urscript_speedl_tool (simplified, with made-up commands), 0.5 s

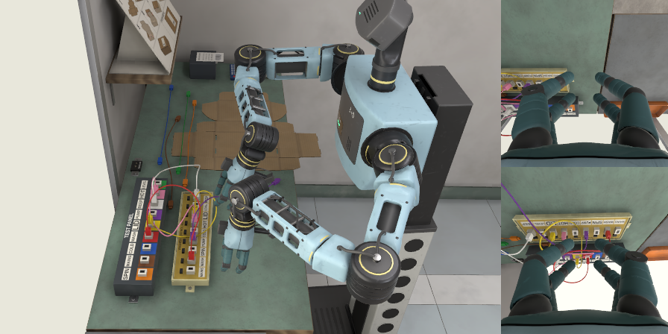R -34 991 1054, -41 91 -6, 3 -5 -100, 28, tips 19 -22 131, 19 22 131, -19 22 131, -19 -22 131. L -8 990 838, -15 99 0, 1 0 -100, 28, tips 18 22 131, 19 -22 131, -19 -22 131, -19 22 131. Base. Camera 1173, 2 64 77, 100 -4 0

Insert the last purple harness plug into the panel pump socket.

right: speedl(in_tool([-0.001, -0.001, 0.000, 0.00, 0.00, 0.00]), a=5)
right: rq_move(190)
right: set_thumb([0.000, 0.000, 0.000])
right: set_index([0.000, 0.000, 0.000])
right: set_middle([0.000, 0.000, 0.000])
right: set_ring([0.000, 0.000, 0.000])
left: speedl(in_tool([0.000, 0.000, 0.000, 0.00, 0.00, 0.00]), a=5)
left: rq_move(191)
left: set_thumb([0.000, 0.000, 0.000])
left: set_index([0.000, 0.000, 0.000])
left: set_middle([0.000, 0.000, 0.000])
left: set_ring([0.000, 0.000, 0.000])
set_base([0.000, 0.000, -0.399])
